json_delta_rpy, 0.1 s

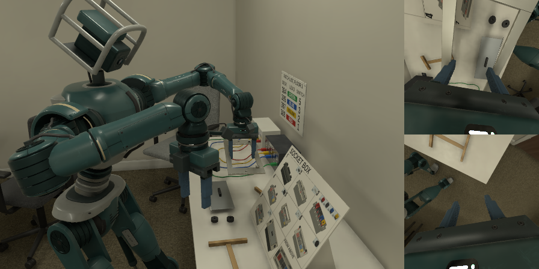R 431 -291 336, 0 0 -100, 87 -50 0, 58. L 434 259 207, 0 0 -100, -96 -28 0, 71. Base. Camera 654 -939 728, -28 90 -34, 96 29 -3

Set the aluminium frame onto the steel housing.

{"left": {"grip": 1.00}, "base": {"forward": -0.6, "left": 0.0, "turn_left": 0.2}}
